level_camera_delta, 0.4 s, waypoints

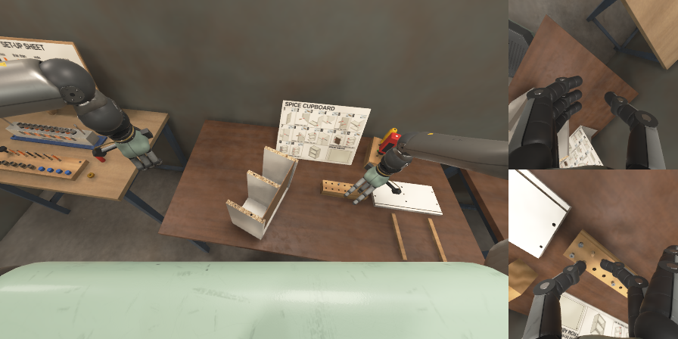R 498 751 381, 0 100 1, -82 1 -57, 21, tips 0 -20 145, 23 101 131, 0 18 146, -23 102 129. L -350 498 372, -8 97 24, -43 -25 87, 34, tips 0 26 145, 23 -25 147, 0 -25 147, -23 -25 146. Base. Head 0 57. Camera 855, 0 84 54, 100 0 0

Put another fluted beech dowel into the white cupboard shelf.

R499539501500500500501t500500500i500502498m500500500r500500500 L500500500500500500501t500500500i500500500m500501500r500500500 B500500500
